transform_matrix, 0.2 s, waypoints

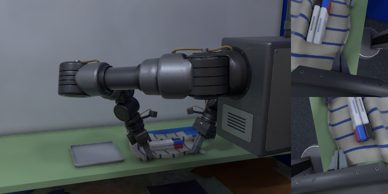R 460 32 17, 5 42 -91, 99 -12 0, 2. L 480 218 16, -5 -42 -90, -99 11 0, 2. Base. Camera -603 712 524, 89 -39 -23, -40 -92 1
right matrix: 0.106 0.993 0.046 0.460 0.899 -0.115 0.422 0.032 0.424 -0.003 -0.905 0.017; gripper: 0.002
left matrix: -0.100 -0.994 -0.051 0.480 -0.898 0.113 -0.425 0.218 0.428 0.003 -0.904 0.016; gripper: 0.002
base: 0.000 0.000 0.000

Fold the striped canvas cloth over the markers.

right matrix: 0.093 0.995 0.044 0.442 0.902 -0.103 0.420 0.030 0.422 0.001 -0.906 0.019; gripper: 0.000
left matrix: -0.104 -0.993 -0.053 0.461 -0.898 0.117 -0.425 0.217 0.428 0.004 -0.904 0.018; gripper: 0.000
